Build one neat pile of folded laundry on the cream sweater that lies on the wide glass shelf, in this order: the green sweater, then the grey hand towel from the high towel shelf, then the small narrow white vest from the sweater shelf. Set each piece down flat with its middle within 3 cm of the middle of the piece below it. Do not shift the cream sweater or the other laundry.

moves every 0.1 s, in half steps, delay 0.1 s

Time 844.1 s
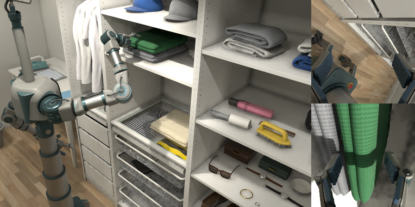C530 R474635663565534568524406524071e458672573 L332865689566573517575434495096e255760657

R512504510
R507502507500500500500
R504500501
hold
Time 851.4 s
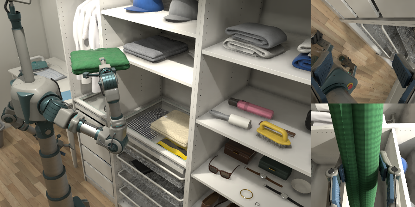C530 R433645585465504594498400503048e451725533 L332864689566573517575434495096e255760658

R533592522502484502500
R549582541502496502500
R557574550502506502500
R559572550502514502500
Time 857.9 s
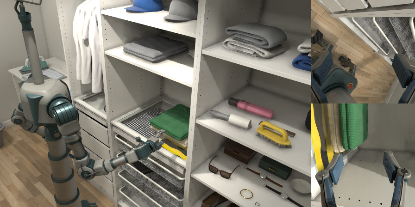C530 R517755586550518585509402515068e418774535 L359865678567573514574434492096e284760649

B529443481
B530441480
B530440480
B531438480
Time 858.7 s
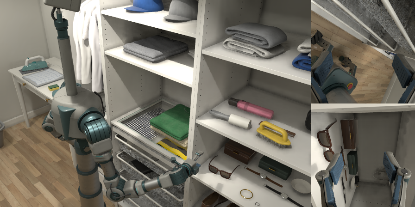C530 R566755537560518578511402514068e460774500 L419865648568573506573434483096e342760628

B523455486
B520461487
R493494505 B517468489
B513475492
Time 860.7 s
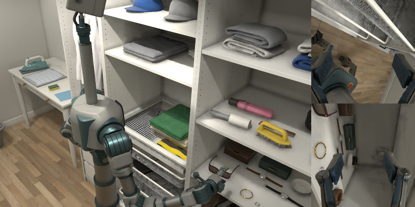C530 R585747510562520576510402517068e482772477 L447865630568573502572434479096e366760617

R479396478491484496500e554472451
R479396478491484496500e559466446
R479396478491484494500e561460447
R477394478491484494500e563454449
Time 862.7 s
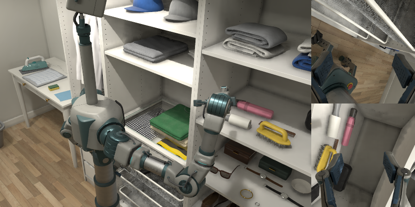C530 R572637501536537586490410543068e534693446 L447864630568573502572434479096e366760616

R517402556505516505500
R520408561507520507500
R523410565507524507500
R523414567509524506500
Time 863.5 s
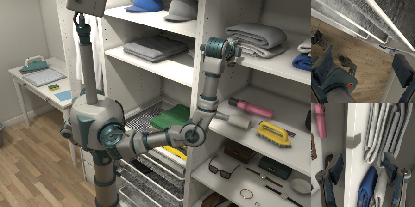C530 R583596526556536575515407533068e535650475 L447864630568573502572434479096e366760616

R517428558509522504500
R513444544507516503500
R507468525504510499500
hold
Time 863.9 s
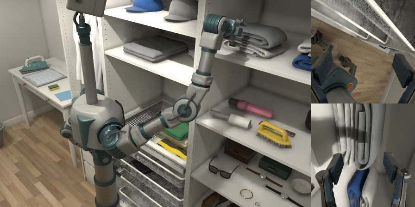C530 R586582537563535569524406526068e528637486 L447865630568573502572434479096e366760616

hold
R502498498
hold
hold
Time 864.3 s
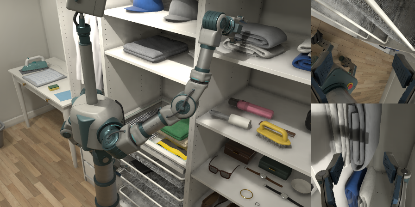C530 R587582537565534568523406525068e529638486 L447865630568573502572434479096e366760616

hold
hold
R506502511
R517508525
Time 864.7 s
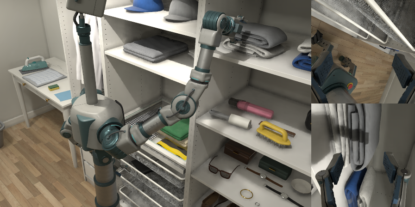C530 R588582538565534568523406525068e529638486 L447864630568573502572434479096e366760616

R526512538500500502500
R529514543
R529514543502500500500
R528514539
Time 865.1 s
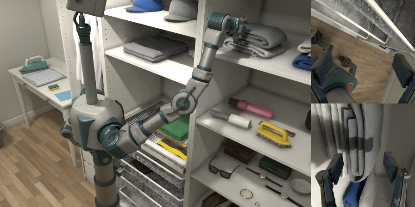C530 R594586548564535568524406525068e529638492 L447865630568573502572434479096e366760616

R522510530
R516508521
R511504514
R508502509
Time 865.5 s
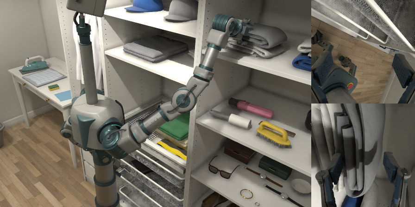C530 R599588554564534568524406525068e529638496 L447865630568573502572434479096e366760616

R502500502
hold
hold
R499498496500500500460
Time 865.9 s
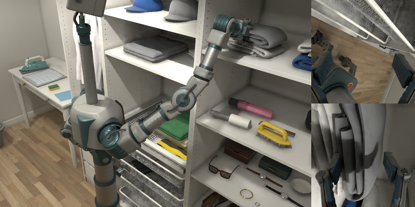C530 R600589555565534568524406525068e529638497 L447865630568573502572434479096e366760616

R500498498500500500460
R498498498500500500460
R497496496500500500460
R497496496500500500490
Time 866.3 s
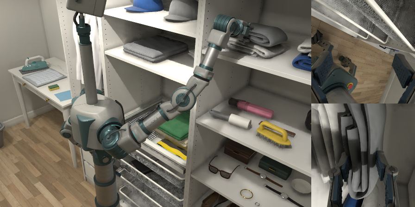C530 R600589554564534568524406525040e528638497 L447865630568573502572434479096e366760616

R496496499500500500490
R496496499502500500490
R496496499502500498490
hold
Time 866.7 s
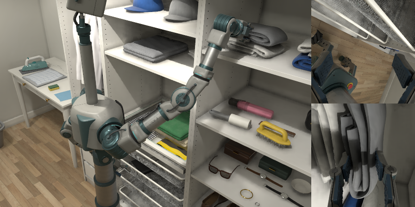C530 R600589555565534568524406524040e529638497 L447865630568573502572434479096e366760616

hold
hold
hold
R495480495504500497500
R490464490507498493500
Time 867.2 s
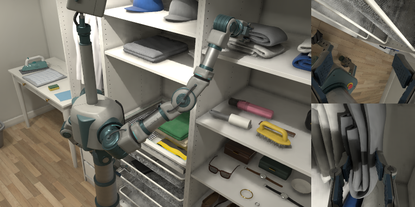C530 R600588554565534568524406524040e528637497 L447865630568573502572434479096e366760616

R476454480510498490500
R465454464512498489500e512512475
R448474441509494492500e524530455
R433498425504492497500e531544437
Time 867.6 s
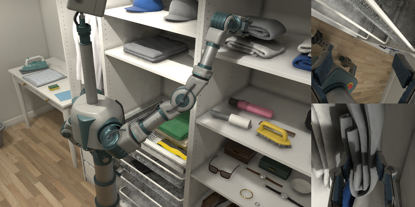C530 R594580549565525571517403518039e530639491 L447865630568573502572434479096e366760616

R429510416502490500500
R426512414500488500500
R425512417500488502500
R423510419500490502500
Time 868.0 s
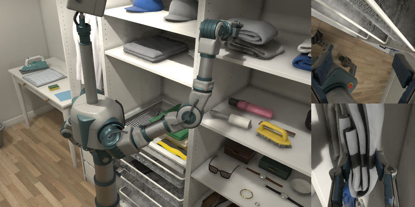C530 R579583531561523576515403518039e534648476 L447865630568573502572434479096e366760616

R424514423498490500500
R424520425498488500500
R423530427500486500500e493534434
R426542433500484502500e486542419
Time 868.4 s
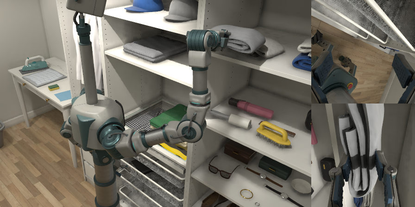C530 R565586516556523579513403519039e534652466 L447864630568573502572434479096e366760616

R429556440498484502500e483554414
R433568450498482500500
R440582463500480500500
R449590477500480502500
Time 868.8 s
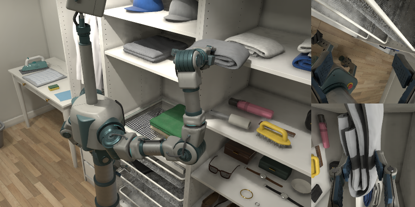C530 R550598503548523585511403520039e531664449 L447864630568573502572434479096e366760616

R459596488498480502500
R463600497498480502500
R467600506498482502500e477596466 Le500502500
R472602514498482500500e493604493
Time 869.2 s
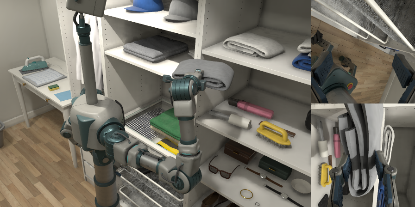C530 R541622500534523591508403522039e525690434 L447864630568573502572434479096e366760616

R479604520500482500500e496604509
R482604522498484502500
R481602520498484502500
R481602518498482500500
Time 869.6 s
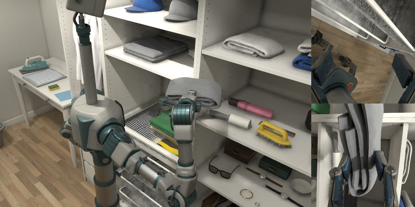C530 R537646503523523594506403523039e525714439 L447864630568573502572434479096e366760616

R479602518500482500500
R479598520500484500500
R483582518498488500500
R486564513498490500500
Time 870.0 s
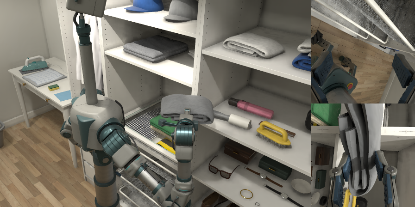C530 R533668507512523597503403523039e520737450 L447864630568573502572434479096e366760616

R489534506
hold
hold
hold
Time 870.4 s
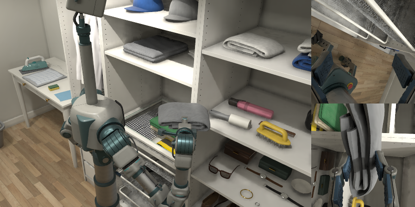C530 R532675508509524597502403524039e518741452 L447864630568573502572434479096e366760616

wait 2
R496496503
R496494503
R496494503
hold
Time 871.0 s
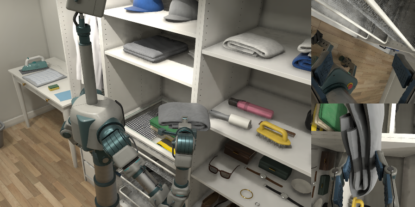C530 R532675509509524597502403524039e518741452 L447864630568573502572434479096e366760616

hold
hold
B499504501
B496512503
B493521505
